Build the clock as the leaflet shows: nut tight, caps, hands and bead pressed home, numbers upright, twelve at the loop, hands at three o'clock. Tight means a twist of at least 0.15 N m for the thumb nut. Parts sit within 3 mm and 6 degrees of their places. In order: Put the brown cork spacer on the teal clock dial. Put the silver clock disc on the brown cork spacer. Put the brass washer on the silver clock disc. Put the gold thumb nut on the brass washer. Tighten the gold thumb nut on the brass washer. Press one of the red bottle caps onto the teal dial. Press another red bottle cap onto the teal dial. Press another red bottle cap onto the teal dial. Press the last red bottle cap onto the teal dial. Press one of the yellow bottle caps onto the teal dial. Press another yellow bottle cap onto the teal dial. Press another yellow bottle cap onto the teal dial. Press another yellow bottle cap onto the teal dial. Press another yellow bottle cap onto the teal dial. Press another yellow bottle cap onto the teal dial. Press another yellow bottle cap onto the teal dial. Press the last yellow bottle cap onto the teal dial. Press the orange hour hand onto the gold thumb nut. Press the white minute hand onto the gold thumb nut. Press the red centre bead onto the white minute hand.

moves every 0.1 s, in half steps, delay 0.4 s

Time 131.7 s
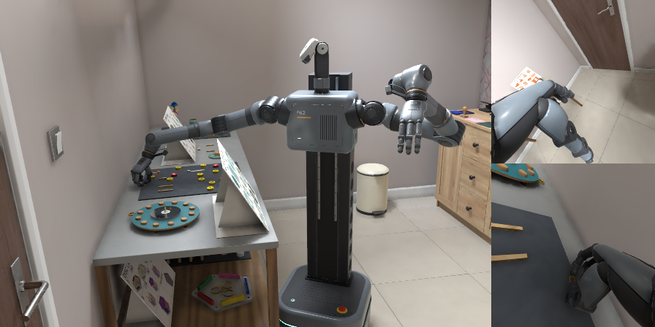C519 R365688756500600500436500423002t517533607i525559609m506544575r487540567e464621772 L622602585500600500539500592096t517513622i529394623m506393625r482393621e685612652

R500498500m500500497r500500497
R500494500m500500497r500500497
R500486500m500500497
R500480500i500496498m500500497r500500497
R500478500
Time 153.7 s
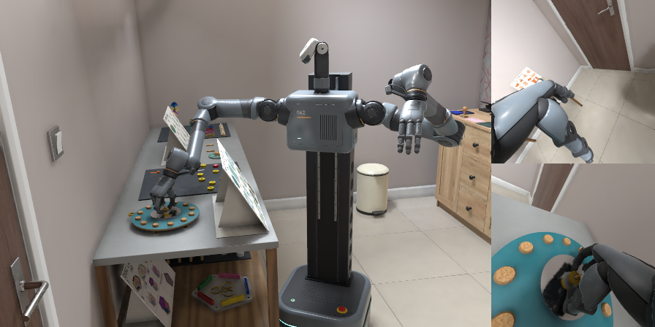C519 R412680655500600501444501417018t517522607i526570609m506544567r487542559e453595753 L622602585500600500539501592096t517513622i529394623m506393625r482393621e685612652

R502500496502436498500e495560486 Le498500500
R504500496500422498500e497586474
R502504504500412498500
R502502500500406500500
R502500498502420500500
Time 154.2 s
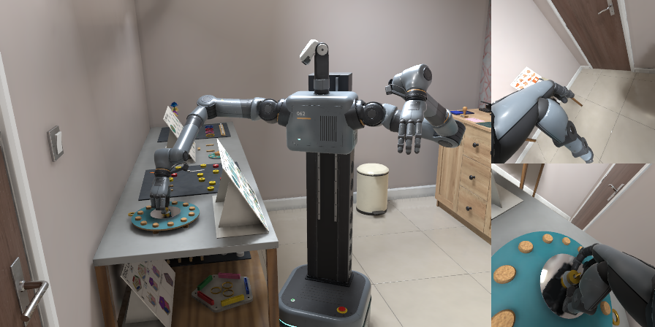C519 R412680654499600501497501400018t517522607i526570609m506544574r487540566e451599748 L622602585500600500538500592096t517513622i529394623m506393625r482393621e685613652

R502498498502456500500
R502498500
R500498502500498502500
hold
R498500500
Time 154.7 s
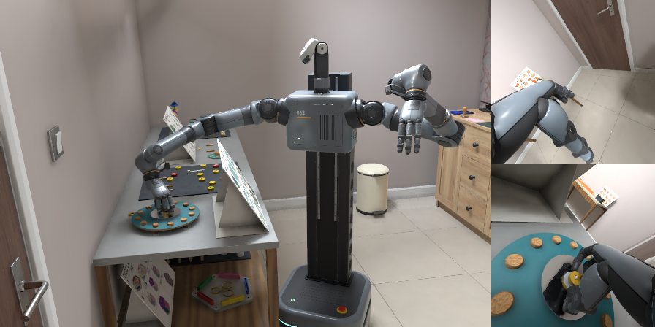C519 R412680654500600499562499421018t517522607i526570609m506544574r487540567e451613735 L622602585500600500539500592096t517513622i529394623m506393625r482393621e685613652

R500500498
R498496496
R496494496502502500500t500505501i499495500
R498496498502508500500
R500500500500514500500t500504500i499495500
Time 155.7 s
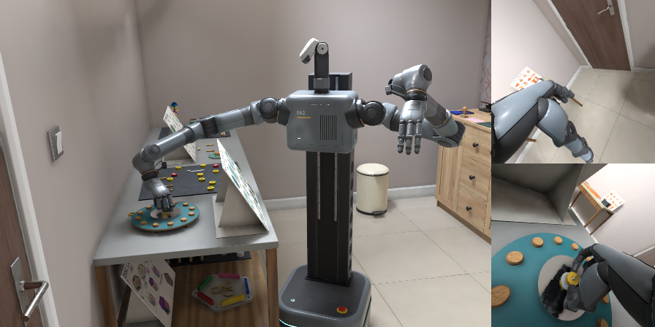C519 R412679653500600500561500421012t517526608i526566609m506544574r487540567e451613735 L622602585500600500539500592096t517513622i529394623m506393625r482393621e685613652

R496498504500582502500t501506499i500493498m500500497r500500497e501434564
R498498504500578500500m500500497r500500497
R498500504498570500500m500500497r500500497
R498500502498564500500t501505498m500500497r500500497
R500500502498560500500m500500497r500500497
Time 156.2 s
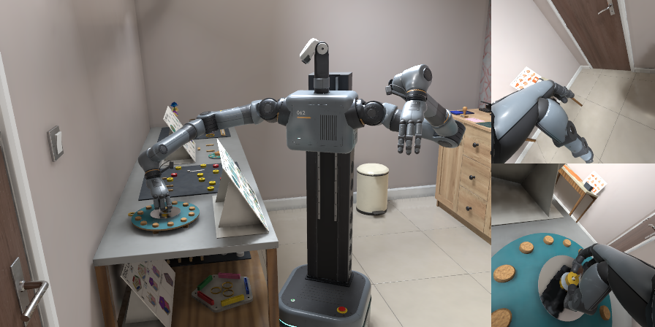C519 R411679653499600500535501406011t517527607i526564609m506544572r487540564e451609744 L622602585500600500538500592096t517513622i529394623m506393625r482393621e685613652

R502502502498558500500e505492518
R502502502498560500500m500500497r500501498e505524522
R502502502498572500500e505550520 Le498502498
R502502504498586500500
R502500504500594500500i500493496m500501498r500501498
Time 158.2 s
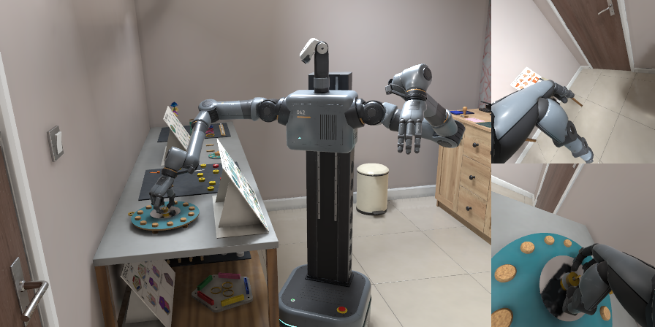C519 R412680655500600501454501411018t517522608i526570609m506543571r487540564e453598754 L622602585500600500538501592096t517513622i529394623m506393625r482393621e685613652

R504502498502422498500
R504504500502410500500
R504500496500400500500
R504498496500424498500
R504500498500466498500
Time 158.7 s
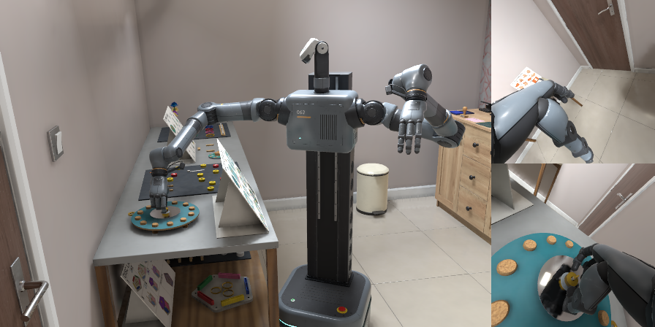C519 R411679654499600501513501401018t517523608i526570609m506543574r487540566e452609748 L622602585500600500539500592096t517513622i529394623m506393625r482393621e685613652

hold
R500498504502500502500
R498498502502500502500
hold
hold
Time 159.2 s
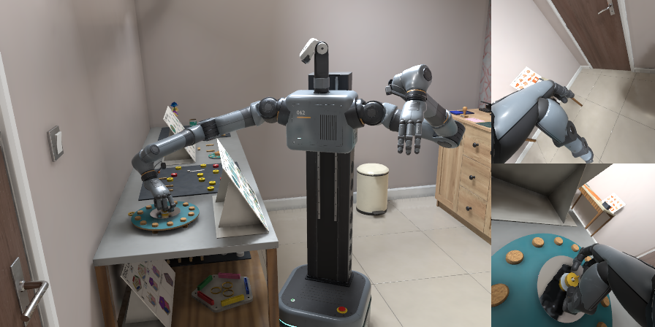C519 R412680653500600499566499425018t517523608i526570609m506543574r487540567e452616733 L622602585500600500538500592096t517513622i529394623m506393625r482393621e685613652

Re496488500
Re494474500
Re492466496
Re494466496
Re494468492
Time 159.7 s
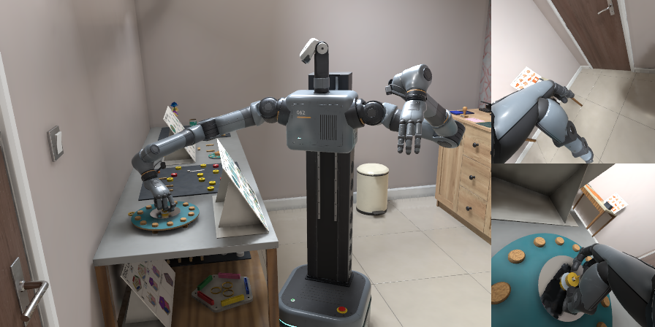C519 R412679654500600500566500425018t517523608i526570609m506543574r487540567e452615733 L622602585500600500539500592096t517513622i529394623m506393625r482393621e685613652

Re496470492
Re498472494
hold
hold
hold
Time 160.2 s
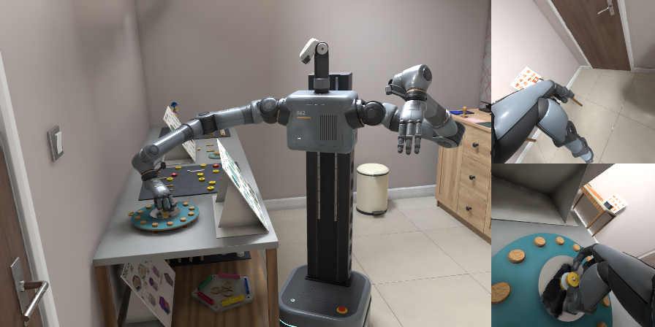C519 R412679654499600500566500425018t517523608i526570609m506543574r487540567e450607731 L622602585500600500538500592096t517513622i529394623m506393625r482393621e685613652

R500500498500506500500t501503500i500497500
R498500498500512500500t500505500i499495500
R498498500500514500500
R498498500498514500500t500499500i500495500
R500500500498518500500t500497500i499495500
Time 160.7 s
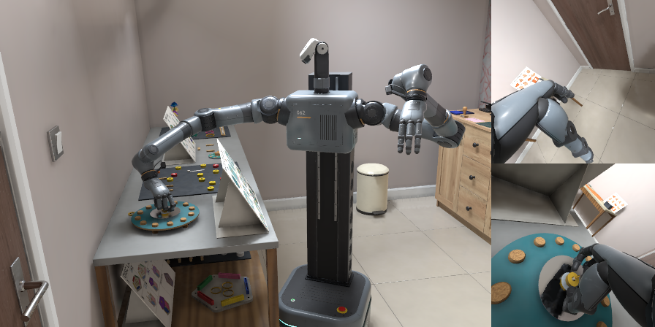C519 R412679654499600500566500425018t517523608i526570609m506543574r487540567e450605731 L622602585500600500539500592096t517513622i529394623m506393625r482393621e685613652

R500500500500526500500t501500499i500498499r500500499
R498500502500556500500t501504498i500498498m500500498r500500498e500458544
R496500504500582500500t501506498i500496497m500500497r500500497
R500500506500580500500r500500497
R502500504498564502500t500505499i499494498m500500497r500500497
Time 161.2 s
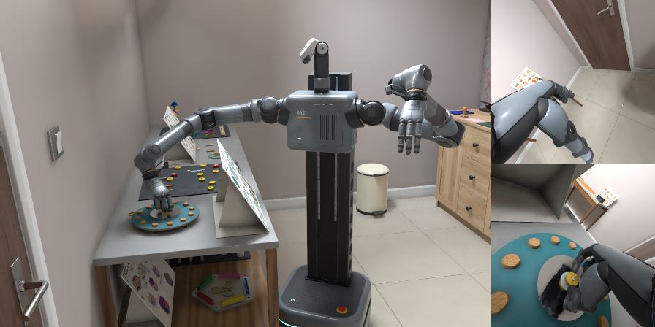C519 R411679653500600499556500417013t517524608i526565609m506543574r487540567e450603734 L622602585500600500539500592096t517513622i529394623m506393625r482393621e685613652

R500500502498554502500m500500497r500500497
R500500502498550500500t501504499m500500497r500500497
R500500502498550500500m500500497r500500497
R502500500500548500500m500500497r500500497
R502500500500548500500
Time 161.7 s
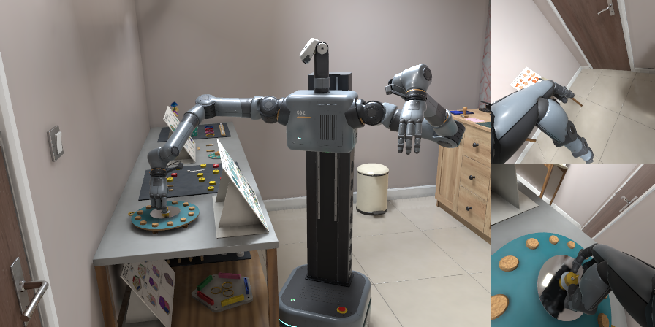C519 R411679654499600501495501400010t516527607i526564608m506543571r487540563e451590746 L622602585500600500538500592096t517513622i529394623m506393625r482393621e685613652

R504500500498550500500m500500497r500501498
R504502500498564500500e501524514
R504500500498582500500
R502500502498598502500m500501499r500501499
R502500500498602502500
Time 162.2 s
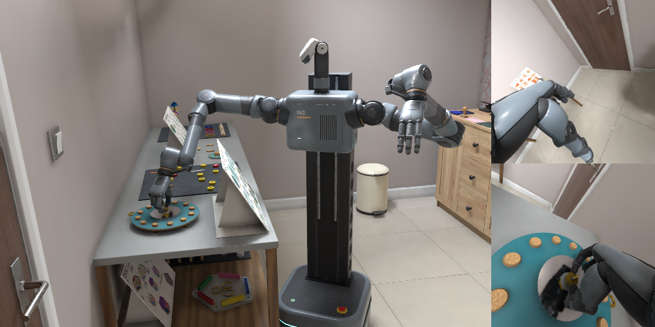C519 R411679655500600501452501412010t516527607i526564609m506543566r487540559e452588750 L622602585500600500539500592096t517513622i529394623m506393625r482393621e685613652

R502500500500582502500t501502499i500497499
R500500498500548500500t500500499i500501500m500499501r500499501
R500500498500516500500t500499500
R500500500502498500500t500498500i500502500
R498500500502464500500t500497500i500502500
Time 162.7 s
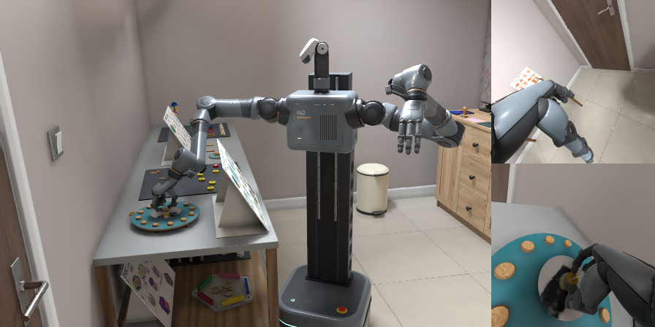C519 R412679656500600500407500464010t516528607i526564609m506544564r487542557e451597748 L622602585500600500539500592096t517513622i529394623m506393625r482393621e685613652

R496500498502422500500t500496500i500503500
R496500500502404500500t500495501i500503500
R496500500500408498500t500497500
R498500500500418498500t501500500i500502500m500500504r500500503e504464504
R496498498500430500500m500500506r500499505
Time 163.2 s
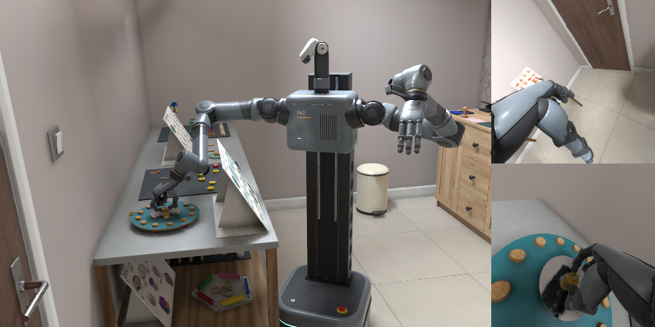C519 R412680655500600500404500473013t515526607i526566609m506543565r487541558e451599746 L622602585500600500538500592096t517513622i529394623m506393625r482393621e685613652

R496496498500442500500t502501500m500500506r500499506
R498500500500450500500m500501506r500500505
R498500500500450500500r500500504
R500502500502448500500
R504500496502442500500m500500502e493536486
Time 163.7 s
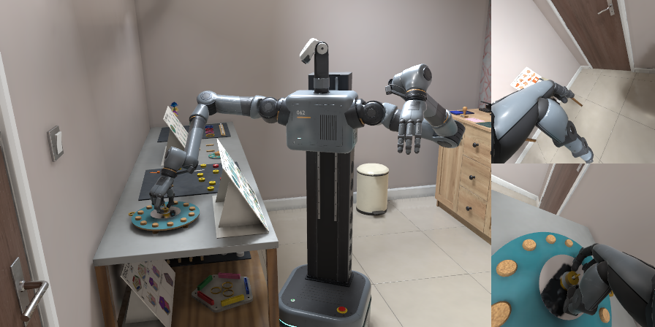C519 R411680655500600501455501411017t516523607i526570609m506543569r487540562e452589750 L622602585500600500538500592096t517513622i529394623m506393625r482393621e685613652

R504500496500436498500m500500501
R504502500500432498500e495564476 Le500502500
R502498498500418500500 Le504498504
R502502500502404500500
R504498496500422498500
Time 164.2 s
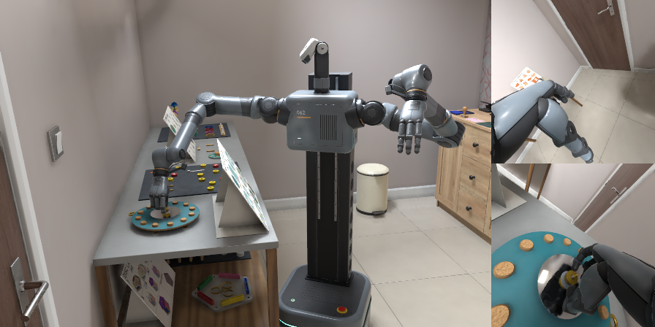C519 R411680654499600501502501400018t517523607i526570609m506544575r487540566e451595746 L622602585500600500538500592096t517513622i529394623m506393625r482393621e685613652

R504500498502464498500
hold
R500498502500500502500
hold
Rt500501500i500499500
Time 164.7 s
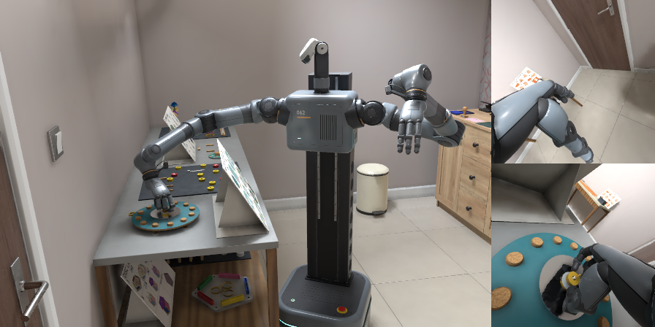C519 R412680653500600499566499424018t517523607i526570609m506544575r487540566e451609732 L622602585500600500539500592096t517513622i529394623m506393625r482393621e685612652

R498500498500504500500t500505500i499495500
R498500498500510500500
R498498498500514500500i500495500
R500498500500514500500i500500499
R500500500500516500500t500498500i500498499
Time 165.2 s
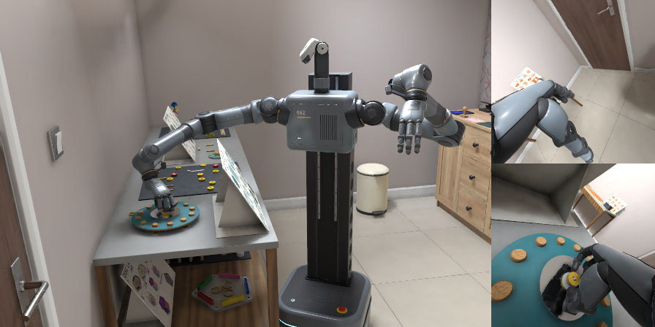C519 R412679654500600499566500425018t517523607i526570609m506544575r487540566e451609732 L622602585500600500539500592096t517513622i529394623m506393625r482393621e685612652

R498500500500522500500t501500499i500496498m500500498r500501499
R498500500500548500500t501503499i500494498m500500497r500500497
R496500504500582502500t501503499i500496499e501438562
R498498506500586502500m500500497r500500497
R498498506498570500500t500503499i500496499m500500497r500500497
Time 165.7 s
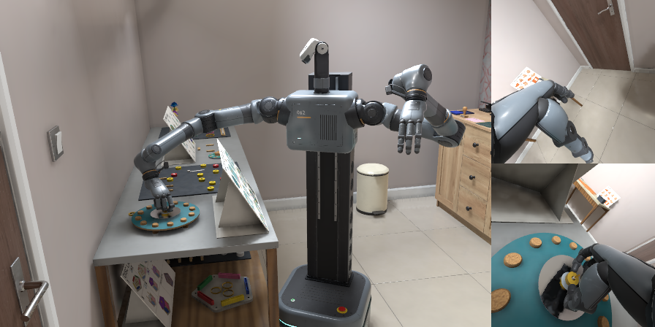C519 R412679653500600500557500418012t517526608i526566609m506544575r487540566e450607735 L622602585500600500539500592096t517513622i529394623m506393625r482393621e685612652

R498500502498556500500t500503499m500500497r500500497
R498502502498552500500i500495498m500500497r500500497
R500500502498552500500t501505498i500493497m500500497r500500497
R500500502500552500500m500500497
R500502502500552500500t501505499i499494498m500500497r500501498
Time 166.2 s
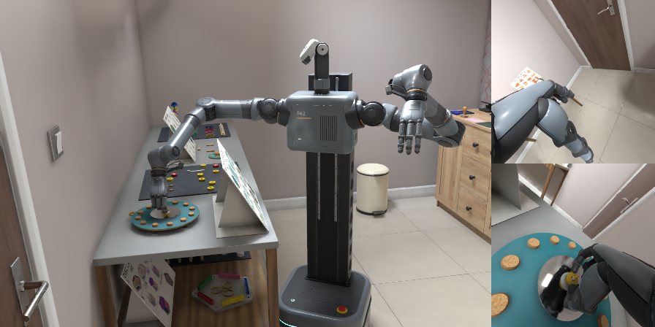C519 R411679654499600501501501400011t517527607i526565609m506544571r487540563e451595747 L622602585500600500538500592096t517513622i529394623m506393625r482393621e685612652

R500502500498552500500t501505498i499493497m500500497e501524514
R502502500498562500500r500501499
R500502502498582500500m500501498r500501499
R500502502498598502500t502505498r500501499
R500502502500606502500
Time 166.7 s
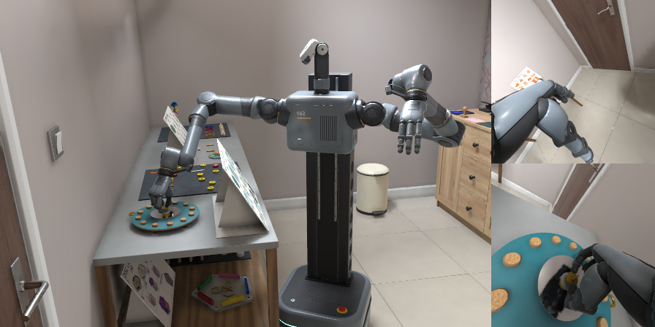C519 R411679655500600501455501411010t517527607i526564609m506544566r487540559e452591751 L622602585500600500539500592096t517513622i529394623m506393625r482393621e685612652

R500502502500596500500t502503499i500496499
R500502500500560500500t500501500i500499500
R500502500500526500500t500499500i500501500
R498502500502502500500t500498500i500502500m500499501r500499501
R498502500502478500500t500497500i500502499
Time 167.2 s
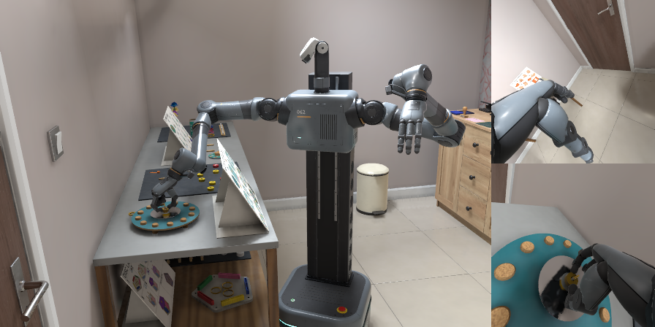C519 R412679655500600500406500466011t516527607i526564609m506545563r487542557e452602749 L622602585500600500539501592096t517513622i529394623m506393625r482393621e685612652

R496502498502442500500t500497500i500503499
R496500498500414500500t500495501i500504500
R498498500500404500500t500496500
R498498500500408500500t501498500
R498498498500424498500t501501500i500501500m500500505r500499504
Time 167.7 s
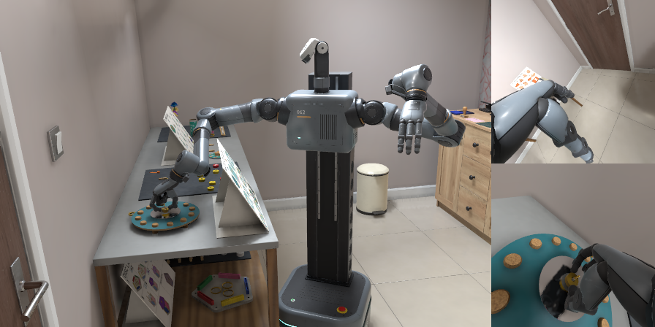C519 R412679655500600501401500485013t515525607i526566609m506544564r487541558e452607746 L622602585500600500538500592096t517513622i529394623m506393625r482393621e685612652

R498500498500434498500m500499507r500499506e500470492
R496500498500440500500t501501500m500500508
R496498500500444500500m500500506r500500505
R500498500500446500500
R502500498500446500500m500500502
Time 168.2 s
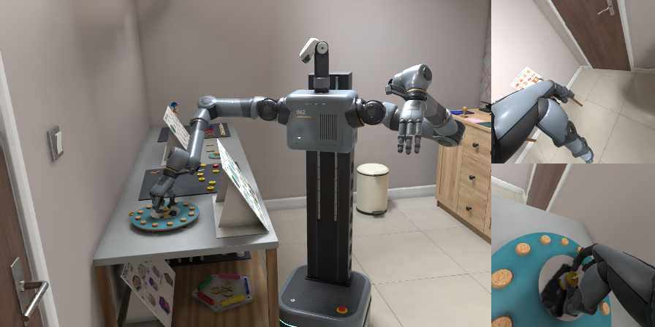C519 R412680655500600501445501417019t516521608i526570609m506544566r487540560e452593752 L622602585500600500539500592096t517513622i529394623m506393625r482393621e685612652

R502500496502442500500r500500501e493546486
R504500496502428498500m500500501r500500501
R504502500502414498500
R504500498500406498500
R504500498500410500500
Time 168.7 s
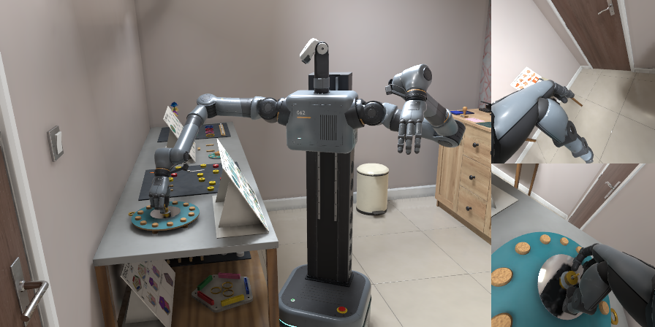C519 R411680655499600500487500401018t517522608i526570609m506543574r487540566e452594749 L622602585500600500538500592096t517513622i529394623m506393625r482393621e685612652

R504500498500440500500
R502500500502476500500
hold
hold
hold
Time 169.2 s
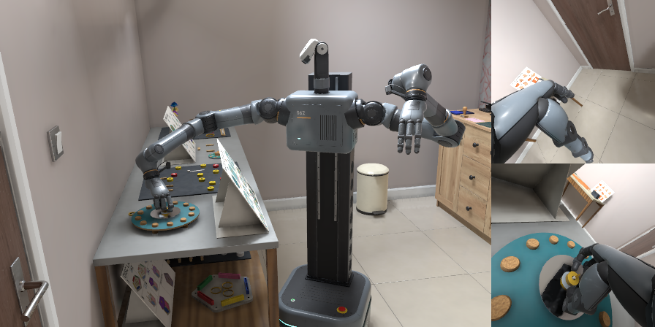C519 R411679654500600499558499419018t517522608i526570609m506543575r487540567e451610736 L622602585500600500539500592096t517513622i529394623m506393625r482393621e685612652

hold
R498500500500506500500t500505500i499495500
R498500500500512500500
R498500500500514500500i499495500
R500500500500516500500i500499500
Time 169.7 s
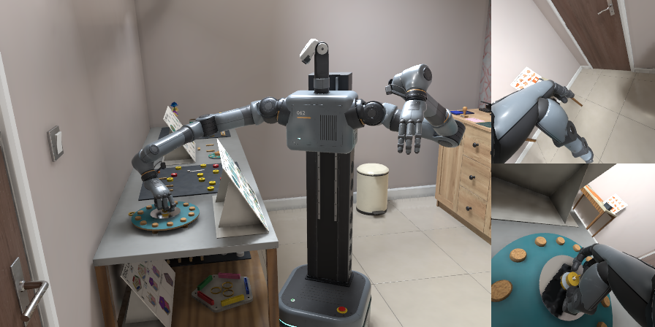C519 R412680654500600499566500425018t517522608i526570609m506543575r487540567e451612732 L622602585500600500538500592096t517513622i529394623m506393625r482393621e685612652

R500500500500518500500t500499500
R498500502500526500500t501499499i500497498m500500499r500500499
R496500502500554502500t501502499i499495498m500500497r500500497
R496500504500580502500t501502499e501442564
R500498504498580500500t501503499m500500497r500500497
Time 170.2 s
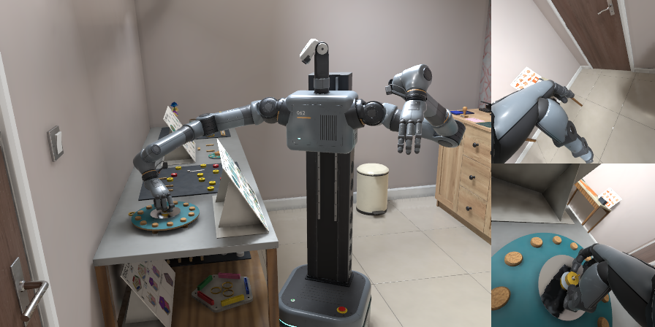C519 R411680654500600500557500418012t517526608i526566609m506543575r487540567e451611736 L622602585500600500538500592096t517513622i529394623m506393625r482393621e685612652

R500498504498568500500i500496498m500500497r500500497e505434530
R498500504498562500500t501503499i500495498m500500497r500500497
R498500502498558502500m500500497r500500497
R502500502498556500500t500505499i499493498m500500497r500500497
R502500502498556500500m500500497e505506520
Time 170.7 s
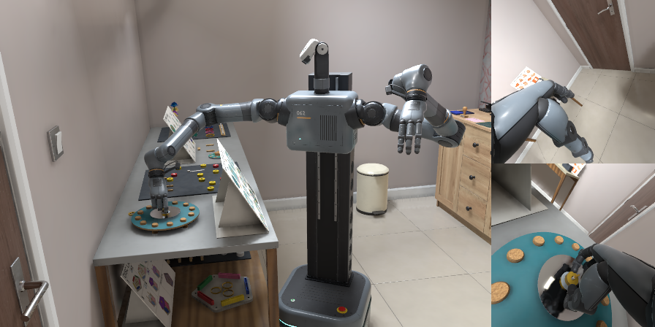C519 R411680654500600501505501400011t517527607i526564609m506544571r487540563e451598748 L622602585500600500538500592096t517513622i529394623m506393625r482393621e685612652

R502502500500558500500m500500497r500501497e503534520
R504502502500574500500m500500497e505562522 Le500498500
R502502502498592500500
R502500504498600502500t503505498m500501498r500501499
R502500502498592502500t502503499i500495498m500501499
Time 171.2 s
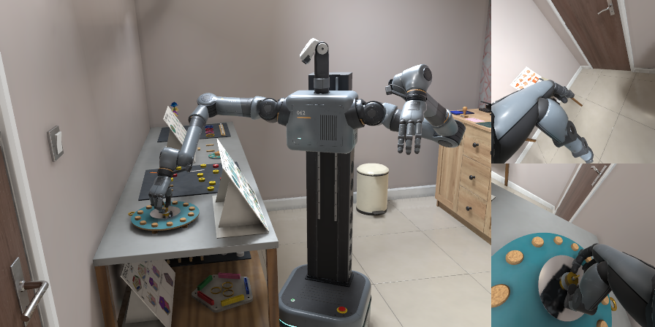C519 R411680655500600501459500409010t516527607i525564609m506544567r487540559e452593752 L622602585500600500539500592096t517513622i529394623m506393625r482393621e685612652

R502500500500562502500t500501500i500498499m500500501
R500500500500530500500t499499500i500501500r500499501
R500500500500506500500t500498500i500502500
R500500500502484500500t500497500i500502500
R498502500502444500500i500503500
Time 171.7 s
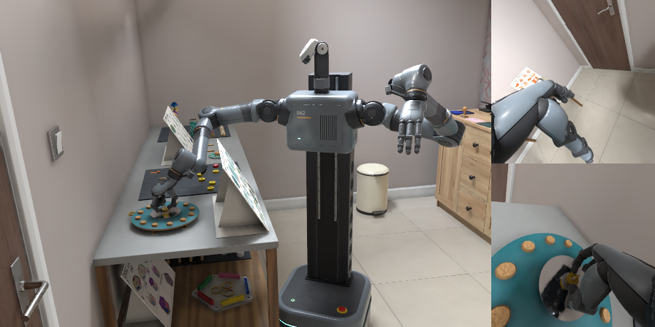C519 R412680655500600500405500469010t516527607i525564610m506545564r487542557e453611750 L622602585500600500539500592096t517513622i529394623m506393625r482393621e685612652

R496502500502412498500t500496500i500504500
R498500500500408498500t501498500i500504500m500500503r500500502
R498498498500416498500i500503499m500500506r500499505e498442504
R498498498500424500500t502500500i500501499m500500506r500499506
R494496498500432500500m500500506r500500506
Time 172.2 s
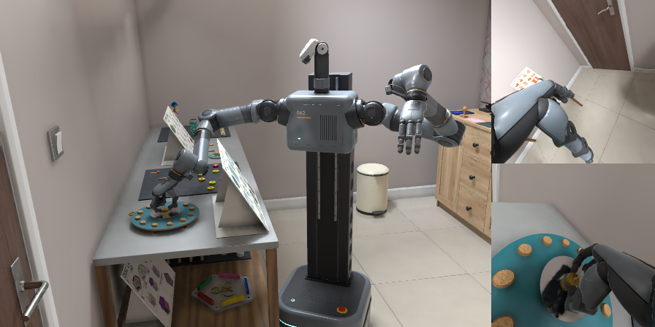C519 R412680655500600501413500450015t515524608i526567610m506544565r487541558e453606754 L622602585500600500538500592096t517513622i529394623m506393625r482393621e685612652

R496500500500440500500m500500504r500500504
R498498498500440500500m500500503r500500503
R502500498500434500500e495540480
R504500496500426498500m500500501e497570474
R504502498502420498500
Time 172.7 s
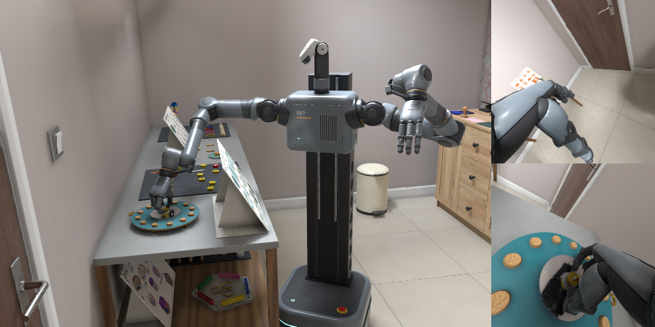C519 R411680655500600501462501407018t517522608i526570609m506544571r487540564e453597753 L622602585500600500538500592096t517513622i529394623m506393625r482393621e685612652

R504502498502410500500
R504498496500402500500
R506500498500430498500
hold
hold
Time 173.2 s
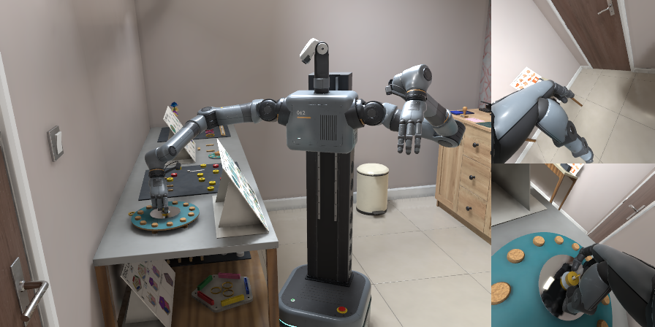C519 R411680654499600500532500405018t517522608i526570609m506544575r487540566e452612743 L622602585500600500539500592096t517513622i529394623m506393625r482393621e685612652

hold
hold
hold
hold
R498500500
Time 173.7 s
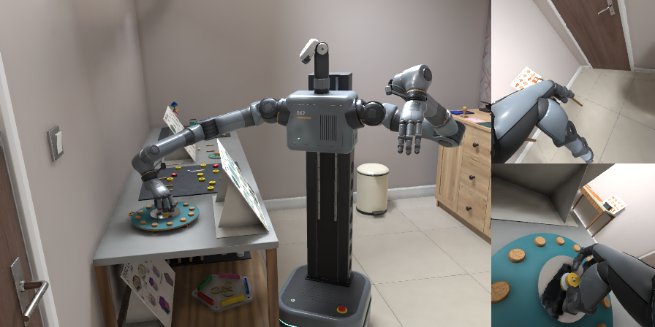C519 R412680654500600499566499425018t517522608i526570609m506544575r487540567e452616733 L622602585500600500538500592096t517513622i529394623m506393625r482393621e685612652

hold
hold
hold
R498500500500504500500t500505500i499495500
R498500500500510500500
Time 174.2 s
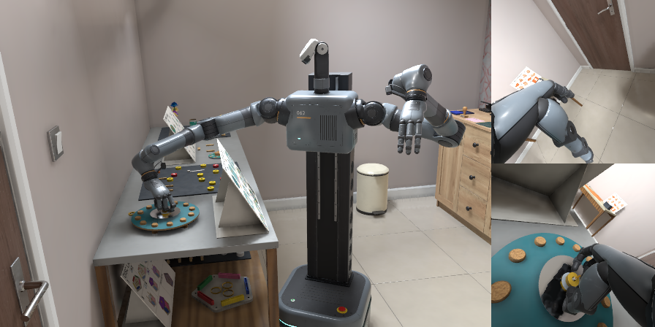C519 R411680654500600499566500425018t517522608i526570609m506544575r487540567e452616732 L622602585500600500539500592096t517513622i529394623m506393625r482393621e685612652

R498498500500514500500
R498500500500516500500i500498500
R498500500500518500500t500499499i500498499
R498500502500528502500t501501499i500496498m500500498r500501498
R496500502500558502500t501503498i500494497m500500497r500500497
R496498504500586502500e501446576
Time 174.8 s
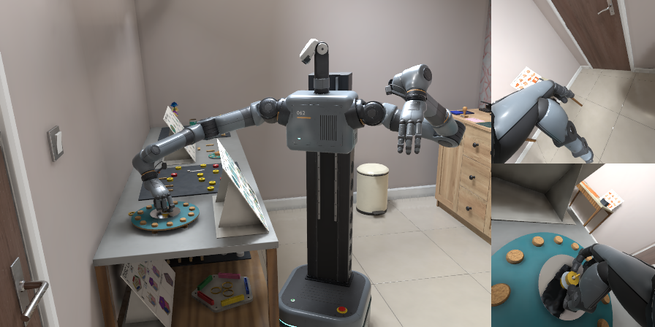C519 R411680653500600500560500420012t517526608i526566609m506544575r487540567e452615735 L622602585500600500539500592096t517513622i529394623m506393625r482393621e685612652

R500498506498586500500t501505499i500494499m500500497r500500497
R502498504496572500500m500500497r500500497
R500500502498564500500t501505499m500500497
R502500502500562500500t501506499i499494498m500500497r500500497
R504502502500562500500m500500497e505496520 Le500502500
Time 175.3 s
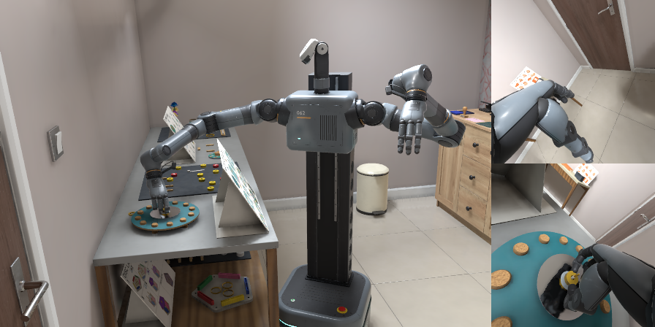C519 R410680654499600501514501401011t517527607i526564608m506544572r487540564e452606749 L622602585500600500538500592096t517513622i529394623m506393625r482393621e685612652

R504502500498562500500m500500497r500501497e507536522
R504502500498566502500e511564522
R504502502498580502500i500494497m500500497r500501498
R502502502498596502500t503505498
R502500502498578502500t501502499i500498499m500501500
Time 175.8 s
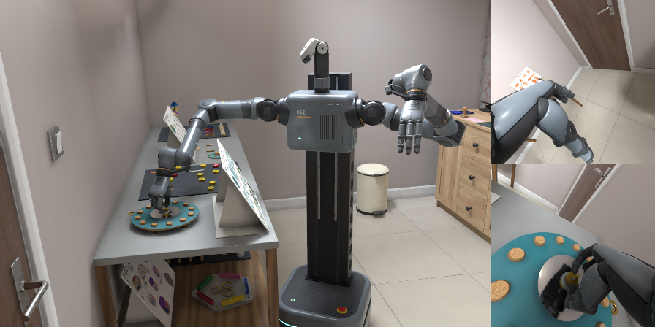C519 R411680655500600501462501407010t516527607i525564609m506544568r487540560e453599754 L622602585500600500539500592096t517513622i529394623m506393625r482393621e685612652

R502500500500542500500t500499500i500501500m500500502r500500501
R500500498502512500500i500501500
R500500500502494500500t500497500i500502500
R498502500502460500500t500497500i500502500
R498502498502424500500t500495500i500504500
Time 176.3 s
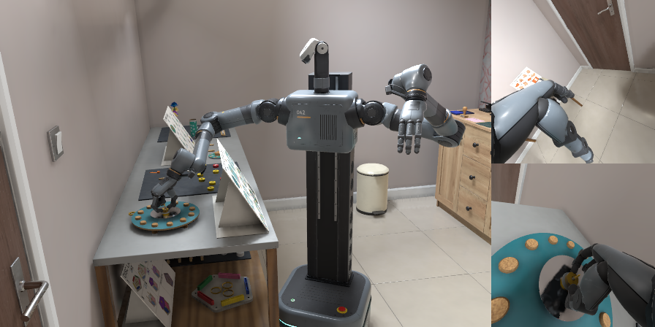C519 R412680655500600500411500453010t516528607i525564609m506544564r487541557e455615754 L622602585500600500539500592096t517513622i529394623m506393625r482393621e685612652

R496500498500414500500
R496498498498422500500t501499500i500503500m500500502r500499502e492442500
R498500500500428498500t502500500m500500505r500499505
R496498500500432500500t502501500m500500506r500499506
R498498498500434500500m500500506r500500505
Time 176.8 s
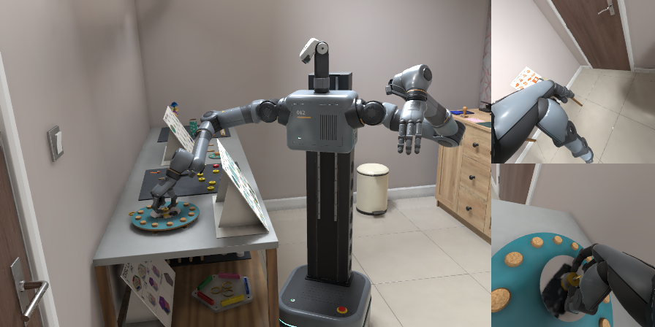C519 R412680655500600501425501434015t515524607i526567609m506544566r487541558e455612756 L622602585500600500538500592096t517513622i529394623m506393625r482393621e685612652

R498498498500432500500r500500504
R502500498502424498500
R504500496502416498500m500500501
R506500496500410498500
R506500496500404498500
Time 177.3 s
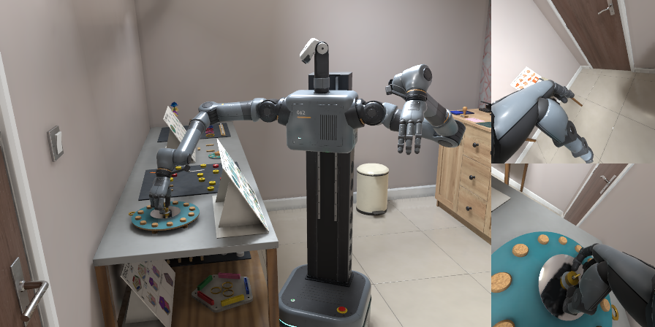C519 R411680655499600500481500402018t517522607i526570610m506544572r487540564e453603754 L622602585500600500538500592096t517513622i529394623m506393625r482393621e685612652

R504500498500428500500
R504500498502468500500
hold
hold
hold
